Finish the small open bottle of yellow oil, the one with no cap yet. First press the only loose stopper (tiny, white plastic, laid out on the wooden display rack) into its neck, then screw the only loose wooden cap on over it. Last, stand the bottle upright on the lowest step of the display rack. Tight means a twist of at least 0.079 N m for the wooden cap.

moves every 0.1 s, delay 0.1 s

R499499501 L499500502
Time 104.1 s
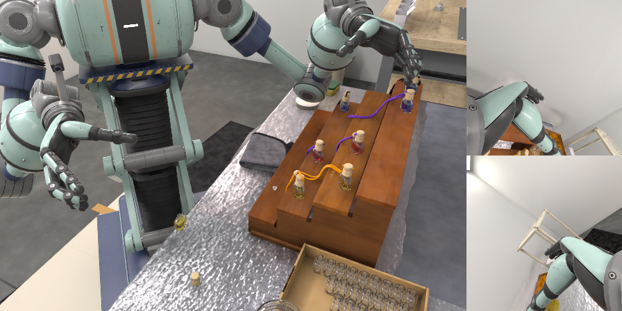C536 R453582356591509460459512410096t515488623i521606624m504606625r487607622e368636419 L560564403458521412409491541096t515512623i521394624m504394625r487393622e555620504

R500496501 L500497502
R500490501e501490498 L500490502e501490495
R500482502e501482499 L500482501e500481495
R499475502e501476498 L499475502e501476495
R499473502e503476496 L499473502e503474494
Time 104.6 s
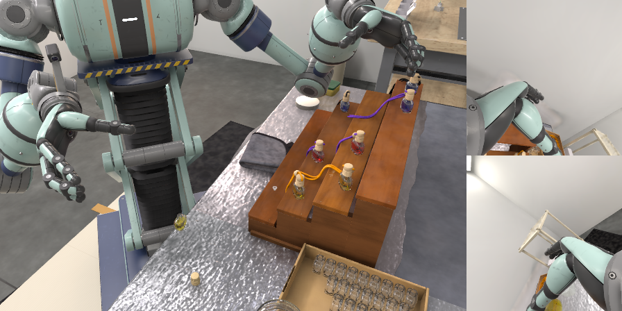C536 R453575356591509460459512410096t515488623i521606624m504606625r487607622e368630418 L560558403458521412409491541096t515512623i521394624m504394625r487393622e555614504

R500475501e503477496 L500475502e503475494
R500478501e502478498 L501478501e502478495
R500480501e501479499 L500480502e500479495
R500481502e499479500 L499481502e499480496
R500488502e498483503 L499487502e497485498
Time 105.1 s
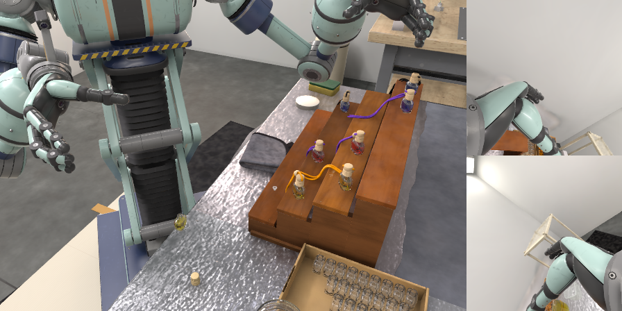C536 R453564356591509460459512410096t515488623i521606624m504606625r487607622e369621418 L560547403458521412409491541096t515512623i521394624m504394625r487393622e556604504

L500495502
hold
hold
hold
hold
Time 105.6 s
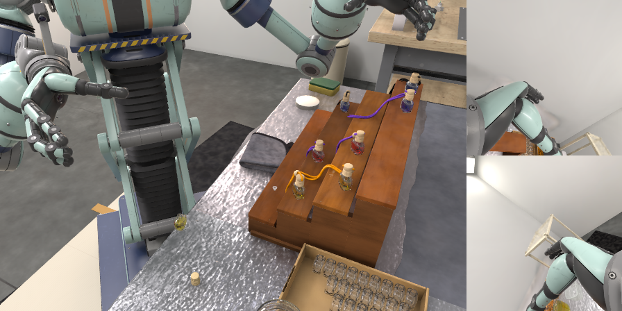C536 R453562356591509460459512410096t515488623i521606624m504606625r487607622e368617419 L560545403458521412409491541096t515512623i521394624m504394625r487393622e555601505

hold
Li499500500m500513500r500505501
Li496500500m500539491r500528499
Li495500500m501557468r501560478
Li495500500m502548453r502560452
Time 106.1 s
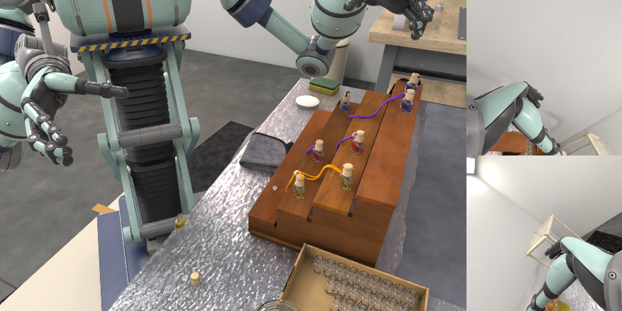C536 R453562356591509460459512410096t515488623i521606624m504606625r487607622e368617419 L560545403458521412409491541084t515512623i518394624m504432616r486424620e555601505

Lm502524459r504536447
Lm501506478r502508468
Lr500501490
Lr500500496
Lt500499501i500506502m500500499
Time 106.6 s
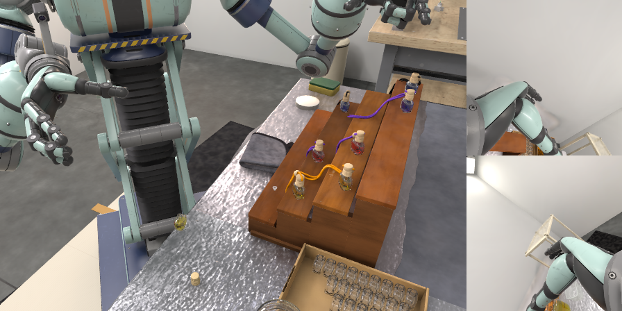C536 R453562356591509460459512410096t515488623i521606624m504606625r487607622e368617419 L560545403458521412409491541072t515512623i515395624m506456575r490460569e555601505

Lt500496501i500510501
L500498502t500492501i500512501
Lt500490501i500512497
Lt500488501i500510492
Lt500491500i500510488
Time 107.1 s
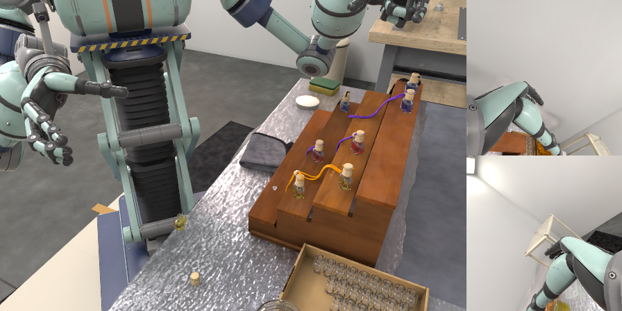C536 R453562356591509460459512410096t515488623i521606624m504606625r487607622e368617419 L560544403458521412409491541055t515503626i515411624m506456574r490460566e555600504

Lt500495498i501509485
Lt500495494i501509490
Lt500491487i502510495
L499499502t500489484i501510499
L499498503t501490487
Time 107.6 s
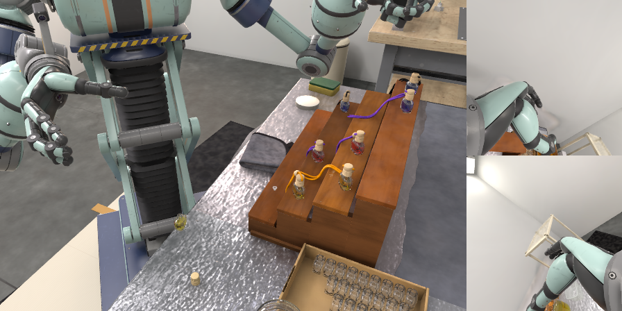C536 R453562356591509460459512410096t515488623i521606624m504606625r487607622e368617419 L560544403458521412409491541030t516488614i517428608m506456574r490460566e555600504

Lt501491493i500505500
L500499503t501491497i500504500
Lt501490499
Lt500500499i501502499
Lt499504500i500501500
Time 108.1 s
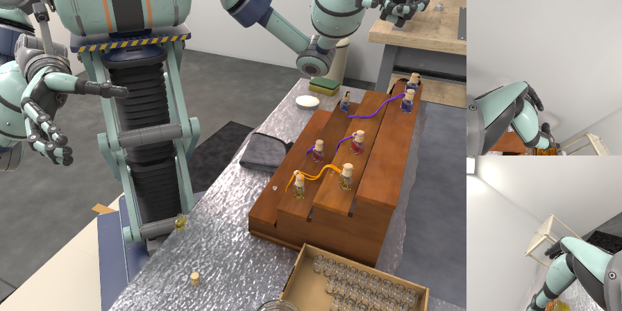C536 R453562356591509460459512410096t515488623i521606624m504606625r487607622e368617419 L560544404458521412409491541014t517475606i517434608m506456574r490460566e555600505

Ri499500500m500496500 Lt500502500
Ri497500500m500476497r500484501 Lt501497500
Ri496500500m501449480r500456492
Ri495500500m502444456r502437465 Lt500495500
Rm502464456r503451448 Lt499499500i500501499
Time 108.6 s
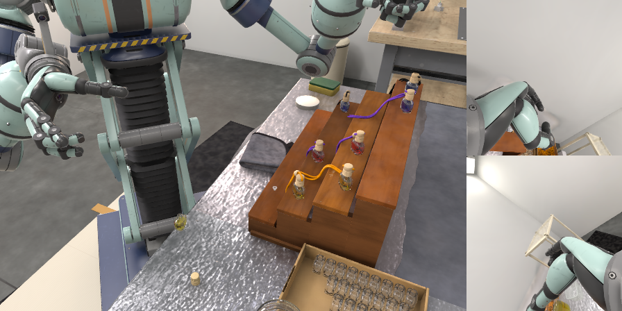C536 R453562356591509460459512410084t515488623i518605624m505568615r487576620e368617419 L560544404458521412409491541014t517475606i517434608m506456574r490460566e555600505

Rm501486472r503477456 Lt500497499i501504498m500500498r500500498
Rr501496478 Lm500500497r500500497
Rm500499495r500499493 Lm500500497r500500497
Rr500500496 Lt500499500i500501500m500500497r500500497
R500501502500499501500t500503501i500491502 L499500502500501499500t500500501i499497501m500500502r500500502
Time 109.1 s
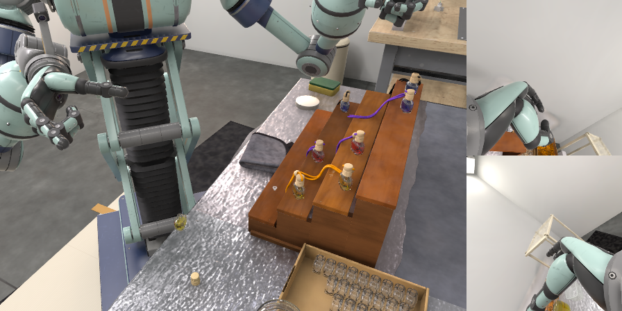C536 R453562356591509460459512410072t515488623i515605624m506544576r490539568e368617419 L560544404458521412409491541009t517471605i518438606m506456571r490460563e555600505

R501507503500497503500t500506502i500488502r500501498 L497503501500503497500t500500501r500500503
R502515505500493507500t500509501i500486501 L496508501500506494500m500501503
R503524507501490511500t500511501i500488500 L494512500500510491500m500500502
R504529508501488513500t500511500i500489500e473489495 L492514499500513489500
R505531508501486514500t500510500i500490500 L491514499501514487500
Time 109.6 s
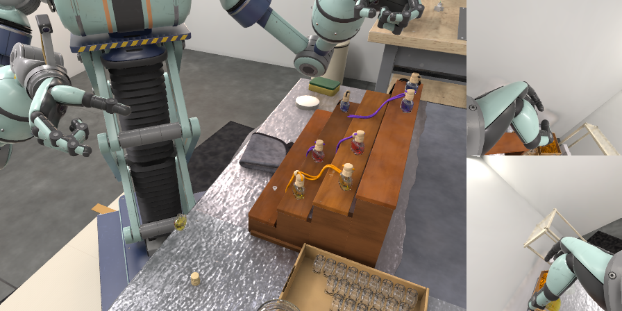C536 R455572359593523473470507405050t515500625i515587625m506544575r490540566e358614419 L557549403449528418415502553010t517471606i517435607m506457574r490460566e554602509

R504531508501486514500t500510500i500489500 L491515499501514487500
R504531508501486514500t500510500i500489500 L490515499501514487500
R503531509501485513500t500510500i500495500 L490515499501514488500
R500531510501484511500t500509500i500495500 L491515500500514488500
R497531510501484510500t500509500e478481492 L491515499500514487500
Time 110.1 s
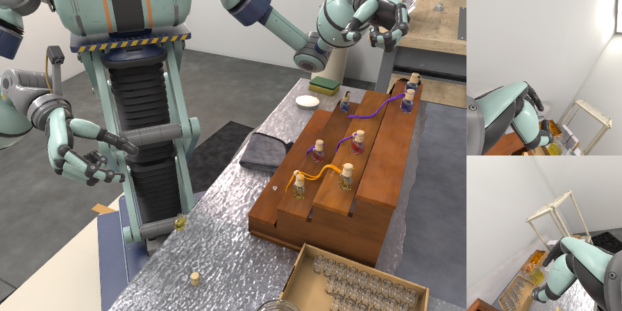C536 R457589364590544496493504400030t515514625i515575626m506544575r490540566e348609417 L552558402439542432432518572010t517471606i517435607m506457574r490460566e554601512

R497531511501483510500t500501499i500494499m500500499 L490515499501513487500
R497530511501483510500t501514497i502482496m500500497r500500498 L490514499501513487500
R496530511501483510500t500501500i500499500m501500500r499500500 L490515499501514488500
R495530512501483509500t500504500i500498500m500500501r500500501 L490515499501514488500
R493528512501482507500t499497501i498509502r500500501 L490515499500514487500
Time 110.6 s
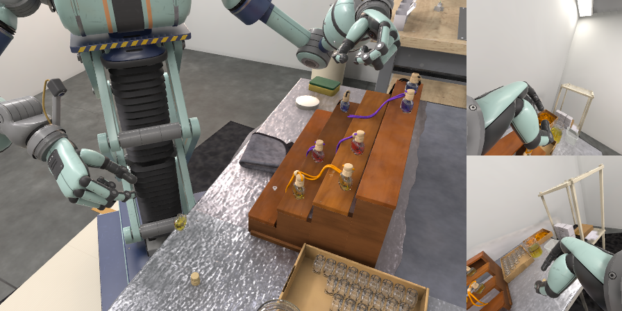C536 R455607370577559523523507403015t516524624i516564624m507543573r490540565e337600414 L547567401436558450459529586010t517471606i517435607m506457574r490460566e556598512

R491527513501481506500 L489514499500513487500
R490526513501481505500 L489514499501513487500
R489526513501481504500i500502500 L489515499501514487500
R488525513501481502500 L489515499501514488500
R488524514500481501500 L489515499501514488500
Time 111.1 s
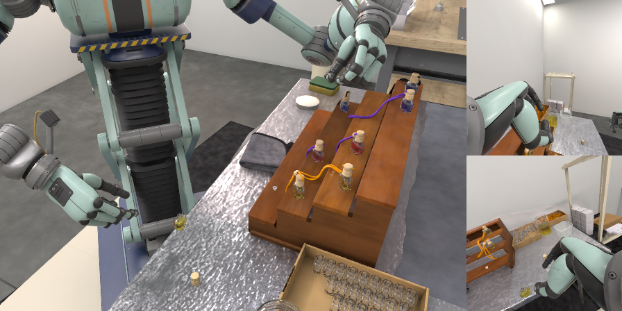C536 R449622377559565548554512417020t515522624i515571625m506544574r490540566e331592412 L541576400441573467490535593010t517471606i517435607m506457574r490460566e559595509

R486523514500480500500 L489515499501513487500
R485522513500480498500 L489515499500513487500
R484521512500481496500 L489515499500514488500
R483520510499481495500 L488515499501514488500
R481519508499482493500 L488515499501513487500
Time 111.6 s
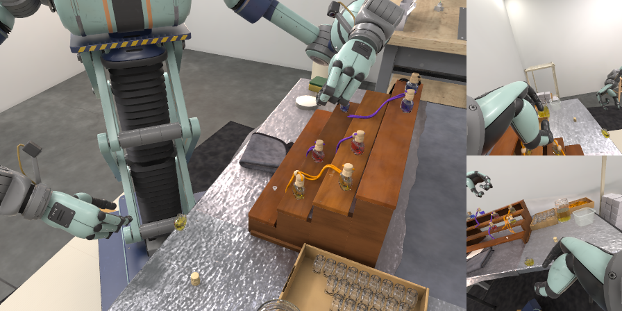C536 R440636384539564567582509444020t515522624i515571625m506544574r490540566e332595414 L535586399454587483526531592010t517471606i517435607m506457574r490460566e561592501

R482517506498485493500 L489515499500513487500
R486512505498489494500 L488515500501514487500
R492507503499493496500 L488515500501514487500
R496503502 L489515499500513488500
R499500502500499500500 L488515499500513488500
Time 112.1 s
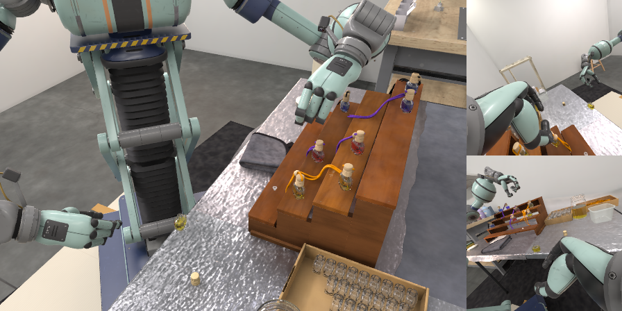C536 R434642386533561572591500459020t515522624i515571625m506544574r490540566e334599416 L530594399472596494552521583010t517471606i517435607m506457574r490460566e562590495

L488516500501513487500
L488516500501513487500
L488515499501513488500
L489513499500512489500
L492510500500509492500
